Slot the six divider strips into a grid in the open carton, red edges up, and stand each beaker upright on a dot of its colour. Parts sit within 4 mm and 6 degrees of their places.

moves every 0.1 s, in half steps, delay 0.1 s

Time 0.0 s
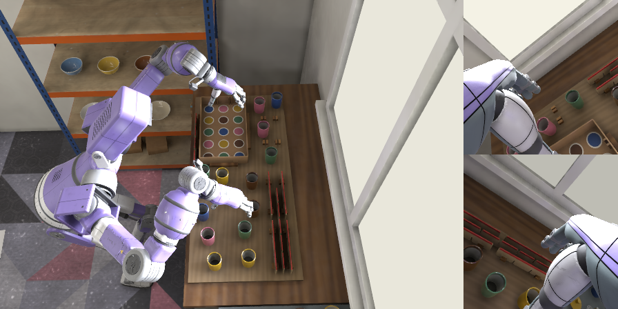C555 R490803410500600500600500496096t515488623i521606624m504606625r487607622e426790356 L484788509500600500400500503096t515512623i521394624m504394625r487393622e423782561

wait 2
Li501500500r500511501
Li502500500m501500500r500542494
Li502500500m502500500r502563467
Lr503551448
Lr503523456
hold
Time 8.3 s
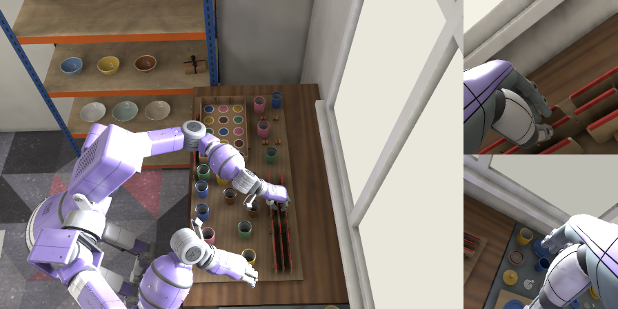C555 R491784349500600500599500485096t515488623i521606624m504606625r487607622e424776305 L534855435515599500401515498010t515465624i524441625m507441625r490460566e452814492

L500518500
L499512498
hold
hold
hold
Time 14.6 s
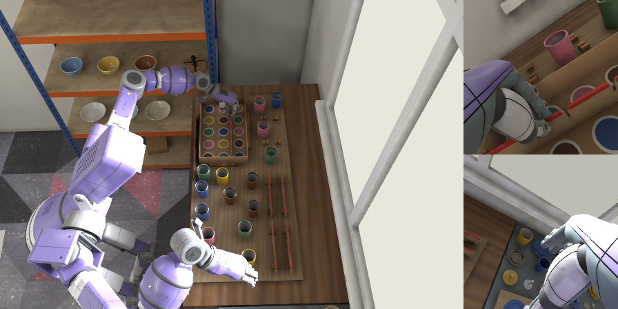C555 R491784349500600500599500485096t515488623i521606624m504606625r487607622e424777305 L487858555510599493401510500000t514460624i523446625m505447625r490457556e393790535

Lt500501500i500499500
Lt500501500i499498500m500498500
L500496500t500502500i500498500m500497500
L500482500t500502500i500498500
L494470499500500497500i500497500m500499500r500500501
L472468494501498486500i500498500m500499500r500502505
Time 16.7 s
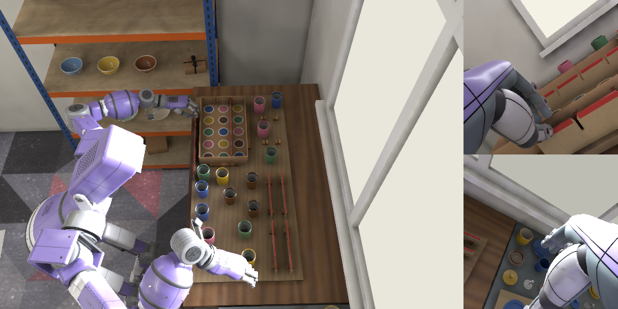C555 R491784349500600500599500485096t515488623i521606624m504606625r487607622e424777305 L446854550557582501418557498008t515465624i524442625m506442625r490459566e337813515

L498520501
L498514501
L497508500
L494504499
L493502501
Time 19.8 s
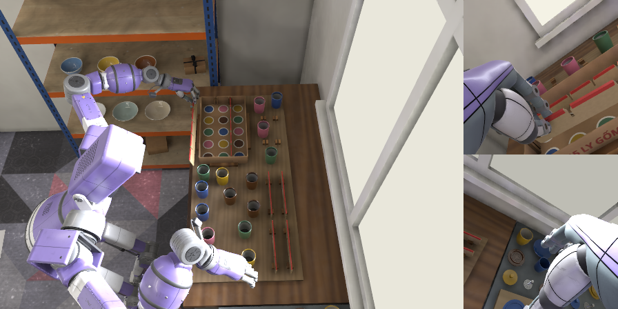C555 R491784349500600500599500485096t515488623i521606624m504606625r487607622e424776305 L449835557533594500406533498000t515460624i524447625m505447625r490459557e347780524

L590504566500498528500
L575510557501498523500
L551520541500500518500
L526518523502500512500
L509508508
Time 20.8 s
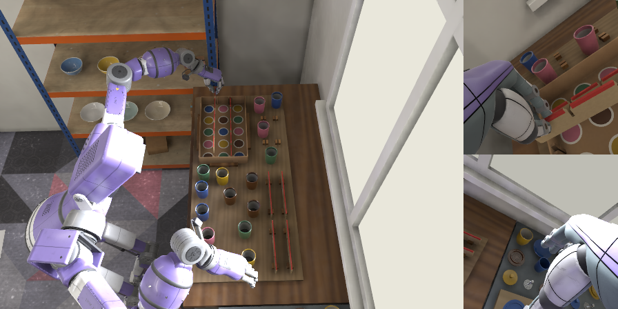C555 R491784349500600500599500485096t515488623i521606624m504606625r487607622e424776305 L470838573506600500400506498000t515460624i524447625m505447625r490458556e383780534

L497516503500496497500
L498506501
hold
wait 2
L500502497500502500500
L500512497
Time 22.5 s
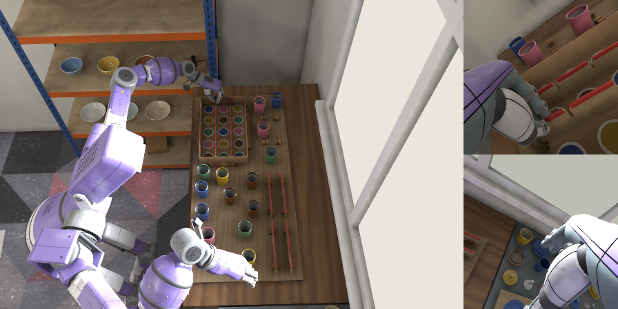C555 R491784349500600500599500485096t515488623i521606624m504606625r487607622e424776305 L470856573509600496400509496000t514460623i522447625m505447624r490457556e385786535

L500512500
hold
hold
L500500500t502484494i499509497m500507497
Lt501494498i500503499m500503499
Lt500501500i500499500m500499500
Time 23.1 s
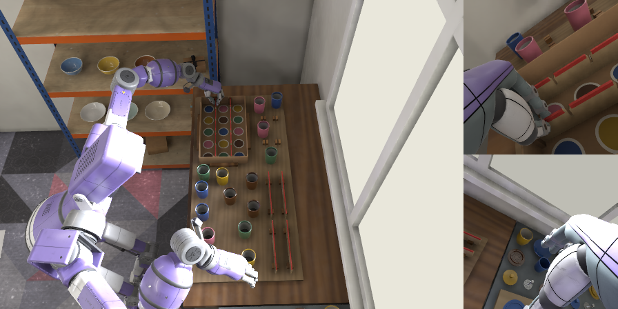C555 R491784349500600500599500485096t515488623i521606624m504606625r487607622e424776305 L469858573509600497400509496000t514460623i522447626m505447625r490457556e386787535

L500500500t500501500m500499500
Lt500501500i499498500m500498500
L500498500t500502500i499498500m500498500
L500484497t500506500i500493500m500494500r500501501
L504468492t501510500i501489500m501490500r500502505
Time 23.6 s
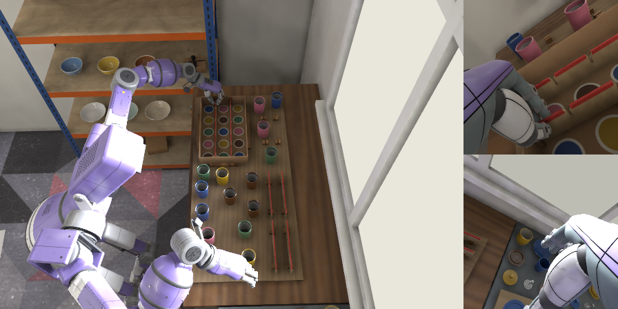C555 R491784349500600500599500485096t515488623i521606624m504606625r487607622e424776305 L469858573509600497400509496004t514463624i521444626m505444625r490457556e386787535

L517466470501500502500i502491500r500503507
L532472448r500502506
L543482426500500503500i501498500r500501505
L548490414t500501501
L552496411501502502500m501499501
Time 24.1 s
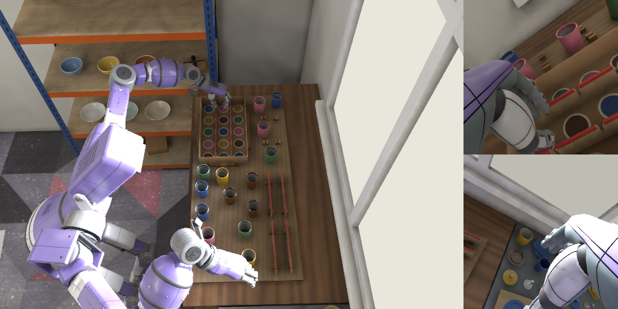C555 R491784349500600500599500485096t515488623i521606624m504606625r487607622e424776305 L477851560507600497400507496023t515472624i523434625m506435625r490460565e385781535

L553498410m501499500r500500501
L553500407
L552500409500500503500
L553500410
L553500410
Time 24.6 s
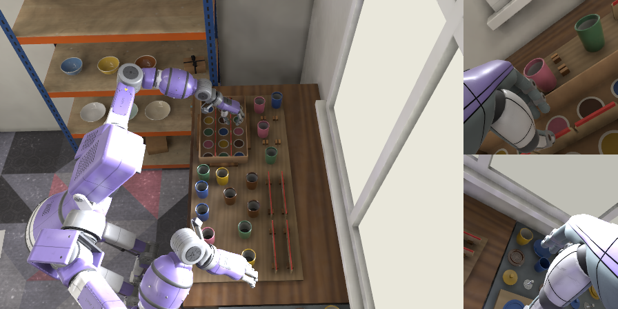C555 R491784349500600500599500485096t515488623i521606624m504606625r487607622e424776305 L491850535505600498400505497024t515473625i523434625m507434625r490460566e393780534

L552500411501500502500
L552500411
L555500409501500502500
L553500410500500503500
L553500407
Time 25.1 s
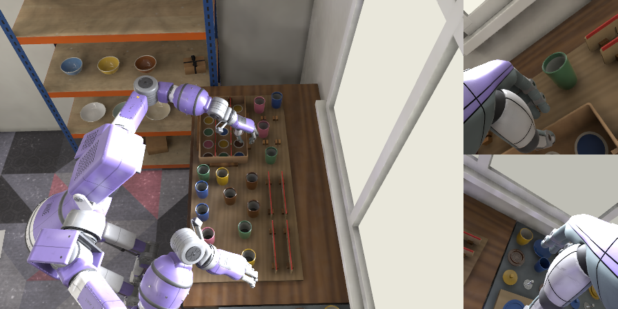C555 R491784349500600500599500485096t515488623i521606624m504606625r487607622e424776305 L505850510503600499400503497024t515473625i523434625m507434625r490460566e406795533

L552500409501500502500
L552502409
L553504410501502502500e576542448
L553506410e575530444
L550508415501500502500
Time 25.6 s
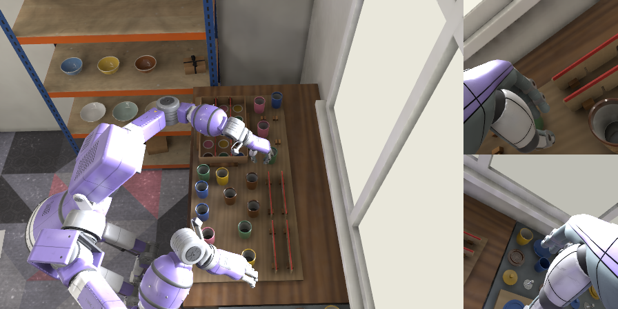C555 R491784349500600500599500485096t515488623i521606624m504606625r487607622e424776305 L520851484501600499400501498024t515473625i523434625m507434625r490460566e426812521

L536514434
L524518454
L512512480500500500500
hold
hold
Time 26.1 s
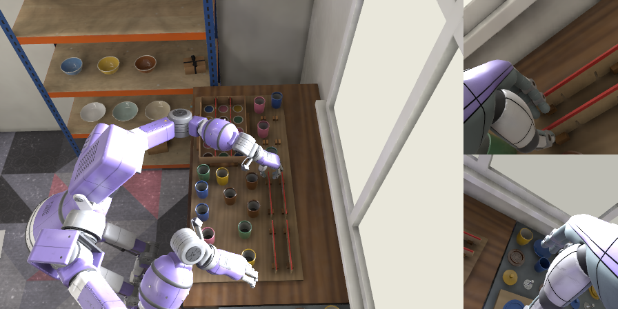C555 R491784349500600500599500485096t515488623i521606624m504606625r487607622e424776305 L527854471500600500400500498024t515473625i523434625m507434625r490460566e438817509

hold
hold
L500516500t500494500i500505500m500504500
L498528501
L498528501t500494500i500505500m500504501
L500518500t500494500i500506500m500505501
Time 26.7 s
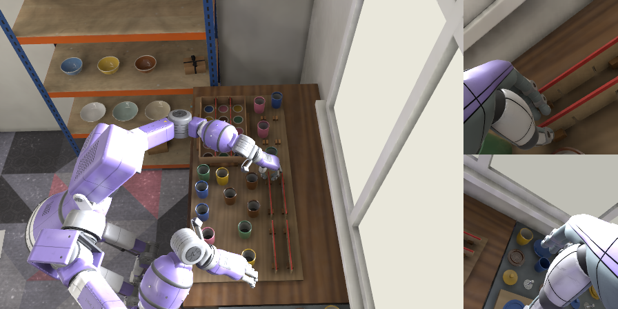C555 R491784349500600500599500485096t515488623i521606624m504606625r487607622e424777305 L527857471500600500400500498016t515468625i523438626m507437625r490460566e438818509

Lt500495500i500505500m500505500
Lt500494500i500506500m500506500
L500500500t500494500i500506500m500506500
Lt500494500i500506500m500506500
Lt500497499i500502499m500502499
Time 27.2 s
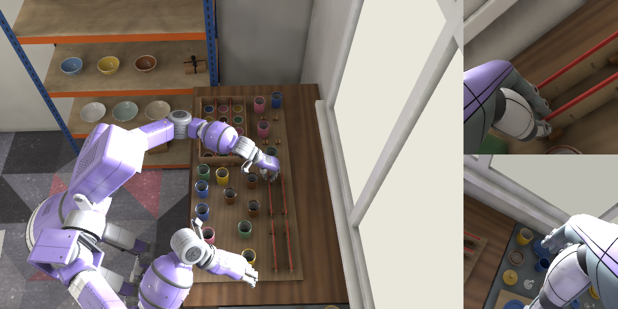C555 R491784349500600500599500485096t515488623i521606624m504606625r487607622e424776305 L527859471500600500400500498001t515461625i524445626m507445626r490460566e437819509

L500496500t501490496i499504497m499503497r500500499
L500478500t502483493i498507496m499506496r500500497
L498456504t502480492i498510496m499508496
L490446516500494500500r500500497
L483444527500484500500r500500497
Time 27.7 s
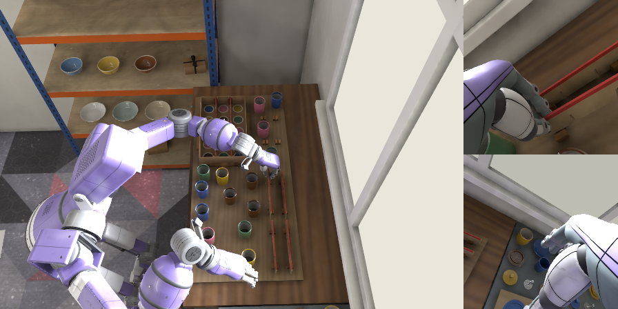C555 R491784349500600500599500485096t515488623i521606624m504606625r487607622e424776305 L526853472500600500400500497000t515459624i524446625m506445625r490460563e438817510

L474458534500474500500
L469468541502468499500r500500497
L464474550502464499500
L458476560502464499500i497509496r500499497
L452480568500464500500
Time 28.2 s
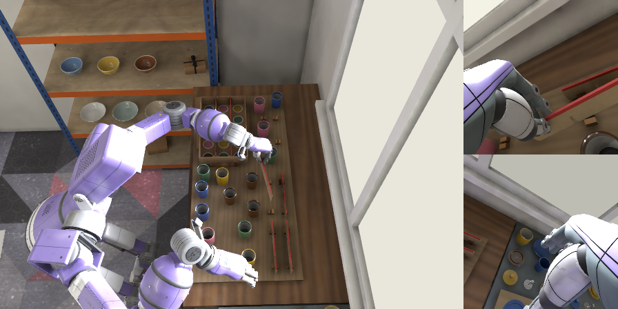C555 R491784349500600500599500485096t515488623i521606624m504606625r487607622e424777305 L518843484501600501405501470000t514459624i525447625m506445625r490460559e433813516

L446482576500464500500
L444486580502466499500t503482493r500499499e440464544
L440488585502466499500e435456543
L439492583500468500500e437450536
L440494585500468500500r500499499
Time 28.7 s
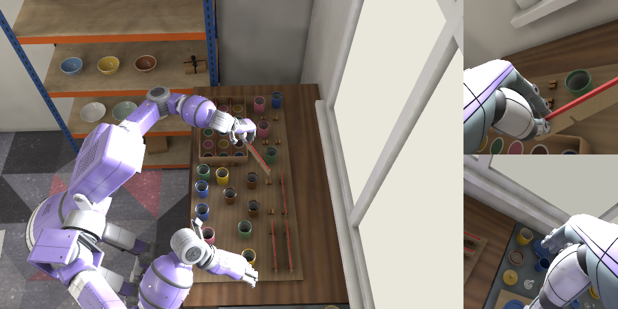C555 R491784349500600500599500485096t515488623i521606624m504606625r487607622e424776305 L503839505503600502420503441000t514459624i524447625m506445625r490458557e419804527

L444494580501468502500
L447494574503466500500
L444496580502468499500
L440496585500472500500
L439496586500474500500
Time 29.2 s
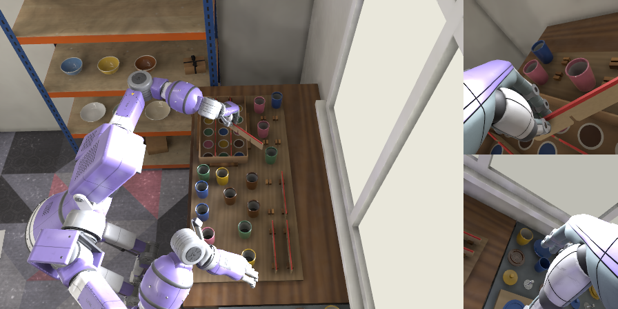C555 R491784349500600500599500485096t515488623i521606624m504606625r487607622e424777305 L487837528503600503441504419000t514459624i524447625m506445625r490457556e402789534

L439498583503472500500
L442500584503468500500
L443500582500466500500
L446502576501466502500
L454504564503466500500
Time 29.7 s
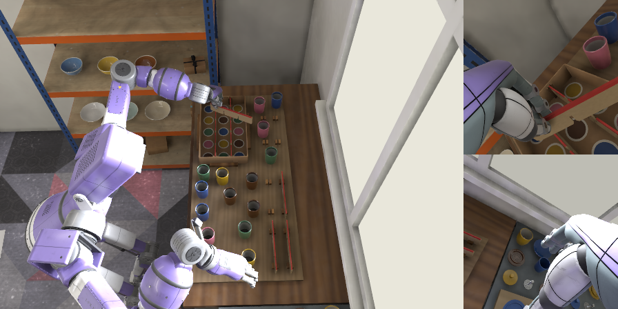C555 R491784349500600500599500485096t515488623i521606624m504606625r487607622e424777305 L471837551502600505467505406000t514459624i524447625m506445625r490457556e388775533

L462508554503464500500
L472510541503464500500
L482514528503470500500
L487514519503478500500
L492510509500488500500
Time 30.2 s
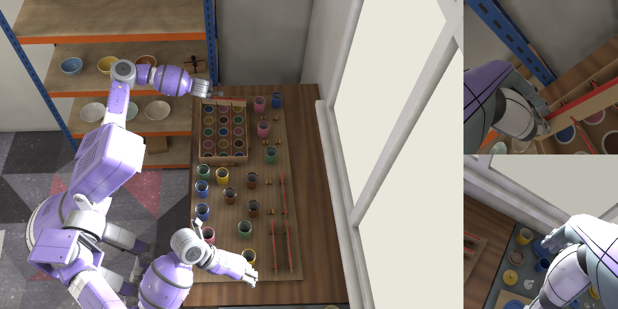C555 R491784349500600500599500485096t515488623i521606624m504606625r487607622e424777305 L463840563500600507498507400000t514459624i524447625m506445625r490457556e388774533

L498504501500496500500
hold
hold
L500506497498492507500
L499512496497486513500
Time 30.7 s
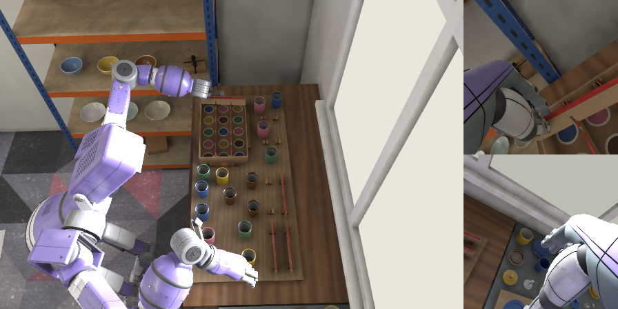C555 R491784349500600500599500485096t515488623i521606624m504606625r487607622e424776305 L462841564499600507502507400000t514459624i524447625m506445625r490457556e389775533

L500510497498490510500
hold
hold
hold
L498510501
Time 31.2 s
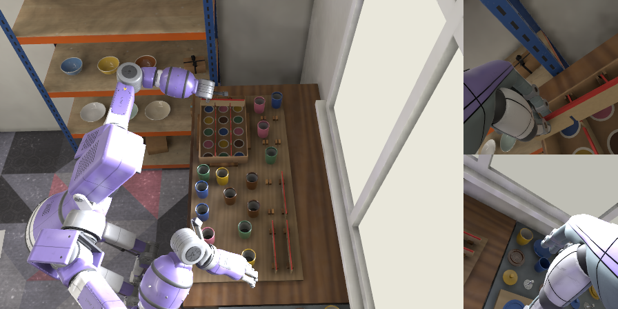C555 R491784349500600500599500485096t515488623i521606624m504606625r487607622e424776305 L462842563493600505508506400000t514459624i524447625m506445625r490457556e393779534

L498520501503500500500t504481492i497510496
L503522500
L504522499
L500524500499500496500
L497528500499500493500
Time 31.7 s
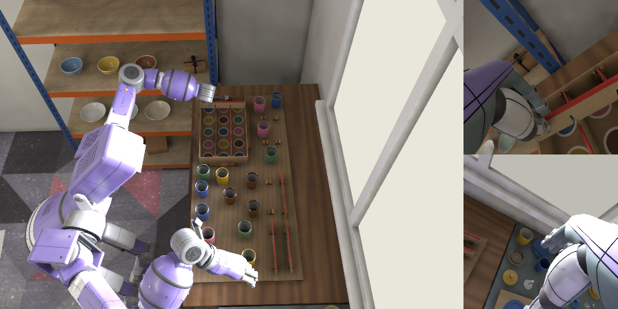C555 R491784349500600500599500485096t515488623i521606624m504606625r487607622e424776305 L462848563493600506508507401000t515458624i523446625m506445625r490457556e394780534

L494534499500500490500
L494538499500500490500
L496534501
L498528501
L500518500
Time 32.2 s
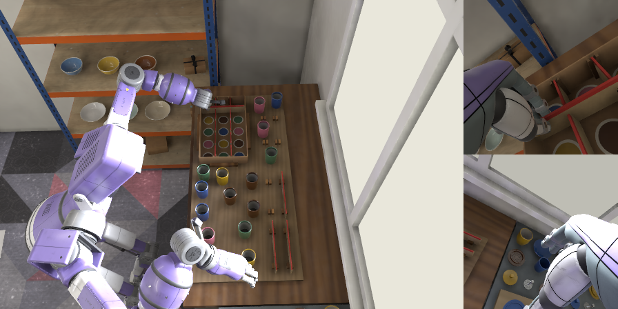C555 R491784349500600500599500485096t515488623i521606624m504606625r487607622e424776305 L461857563500600506509506401000t515458624i523446625m506445625r490457556e393780534

L500510500
L500506500
hold
hold
L500498500t502486495i499508497m500507497
Lt501495499i500503499m500502499
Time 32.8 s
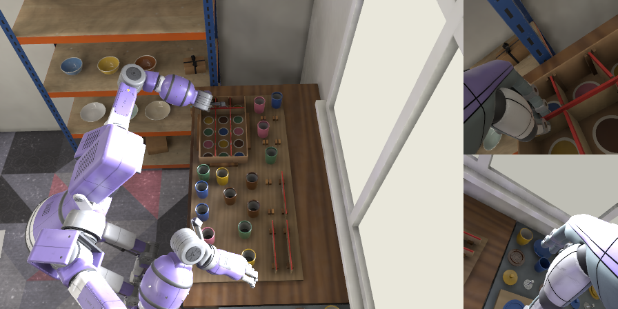C555 R491784349500600500599500485096t515488623i521606624m504606625r487607622e424776305 L461859564500600506509506401000t515458624i523446625m506445625r490457556e394781534

Lt500501500i500499500m500499500
Lt500501500i499498500
Lt500501500i499498500m500498500
L500496500t500502500i500498500m500498500
L502480499t500506500i500495500m500495500r500501502
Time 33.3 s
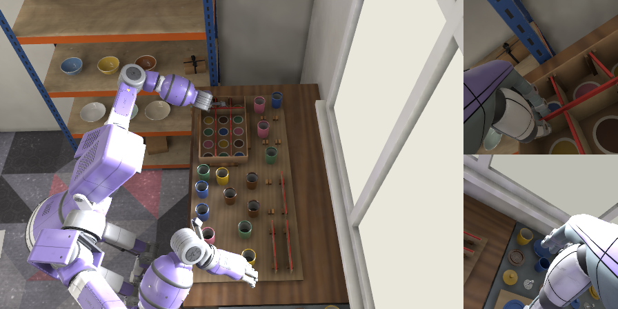C555 R491784349500600500599500485096t515488623i521606624m504606625r487607622e424776305 L461858564500600506509506401003t514461625i523444626m506443626r490457556e394781534

L503464495t501511500i500490500m500490500r500501505
L511462486500512500500i500491500m500492500r500502506e487492500
L521468472500524500500r500502506
L531476459500532500500t500503500i501498500r500501505
L539484447498534501500
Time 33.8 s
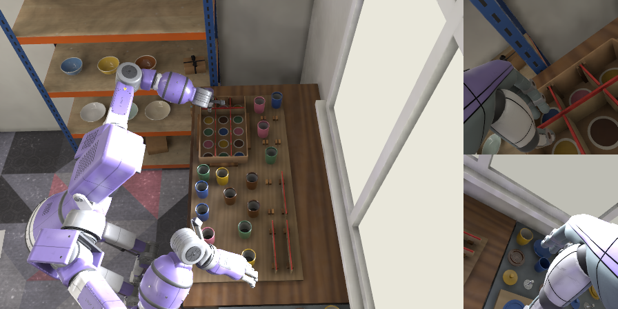C555 R491784349500600500599500485096t515488623i521606624m504606625r487607622e424776305 L465850559501600506497506400023t515472625i523434625m506433626r490460563e392779534

L549488434497534500500r500500502
L557492425497534500500
L560494422500532500500
L562498418500530500500
L561500419498526501500
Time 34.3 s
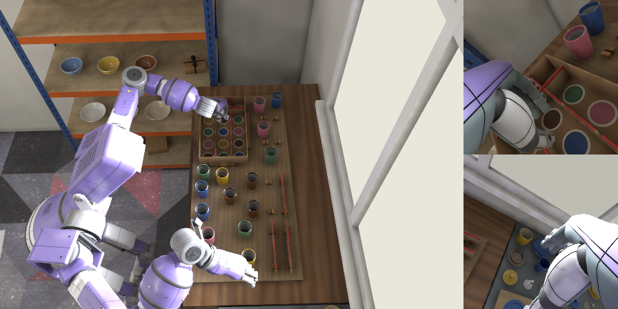C555 R491784349500600500599500485096t515488623i521606624m504606625r487607622e424776305 L479847539502600505465505406024t515473625i524433625m506433626r490460566e397784534

L561502417497524500500
L561504419497526500500
L564504417498532501500
L561504419500534500500
L561506417500534500500
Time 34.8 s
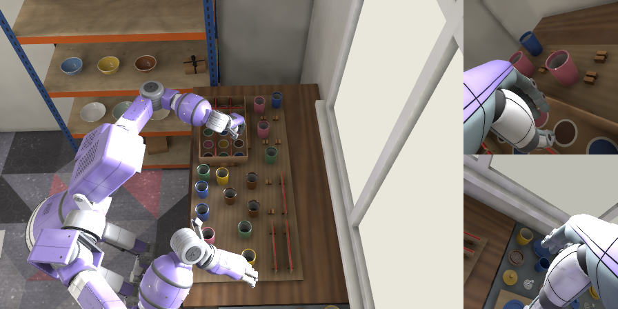C555 R491784349500600500599500485096t515488623i521606624m504606625r487607622e424776305 L496848516502600503441503419024t515473625i524433625m506433626r490460566e411800531

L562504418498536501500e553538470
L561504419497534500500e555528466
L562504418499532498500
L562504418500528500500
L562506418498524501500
